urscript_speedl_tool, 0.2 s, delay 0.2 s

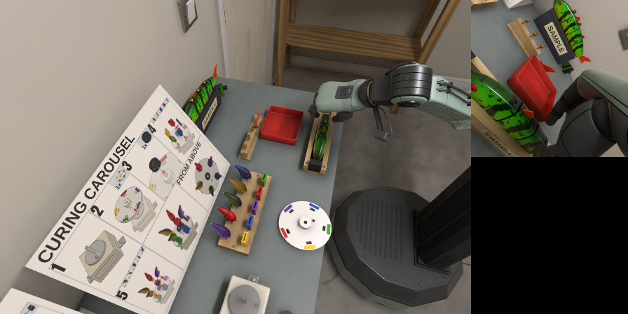R 227 594 572, 9 90 43, -94 -7 34, 19, tips 19 29 148, 20 83 150, 8 52 87, -13 48 77. Base. Camera 669, -5 80 59, 100 6 0

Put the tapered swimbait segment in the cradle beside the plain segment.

speedl(in_tool([-0.056, 0.127, -0.001, -0.28, -0.03, -0.57]), a=5)
rq_move(211)
set_thumb([0.000, 0.000, 0.000])
set_index([0.000, 0.000, 0.000])
set_middle([0.000, 0.000, 0.005])
set_ring([0.000, 0.000, 0.000])
set_base([0.000, 0.000, 0.00])
